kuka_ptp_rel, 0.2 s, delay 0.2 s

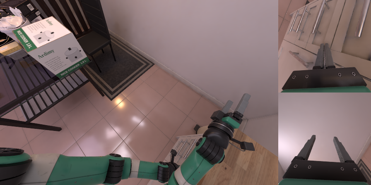R joints -8 29 95 -16 -33 -77, 629 -151 1070, 100 -1 4, 4 0 -100, 63. L joints -56 29 46 -6 -24 -82, 339 -277 712, 48 -62 -62, 38 -49 78, 4. Torso joints 208. Base. Camera 246 44 1425, 33 31 -89, 68 -73 0

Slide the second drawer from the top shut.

R: PTP_REL {A1 -0.24, A2 -0.08, A3 0.05, A4 -0.44, A5 -0.05, A6 0.44}
L: PTP_REL {A1 0.90, A2 -6.47, A3 13.18, A4 2.52, A5 -6.74, A6 -3.02}
L: GRIP(15.5)
